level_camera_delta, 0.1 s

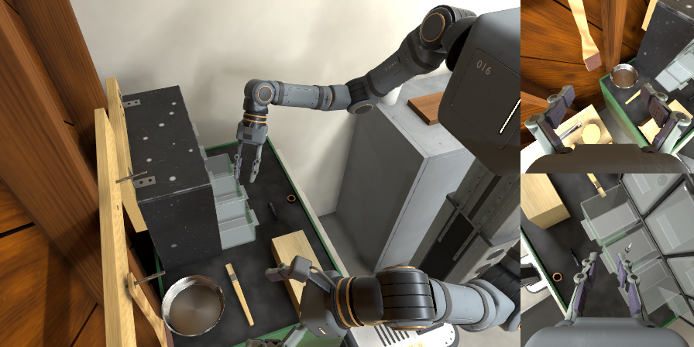R -49 755 701, -18 83 -52, -97 -9 20, 32. L -6 574 240, -79 59 19, 25 2 97, 106. Camera 894, -1 73 68, 100 1 0

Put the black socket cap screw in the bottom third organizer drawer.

R542528491490474494500 L500500500500500500500
